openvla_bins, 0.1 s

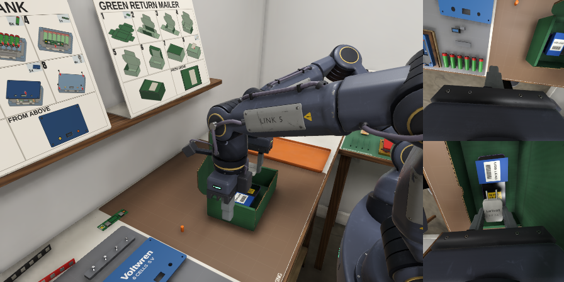R 131 84 919, 0 90 44, -89 -20 41, 39. L 36 160 620, 0 89 45, 45 -40 80, 0. Base. Camera 593, 0 -89 -45

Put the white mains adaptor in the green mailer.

127 142 136 128 128 128 67 128 128 128 128 128 128 1 128 128 128
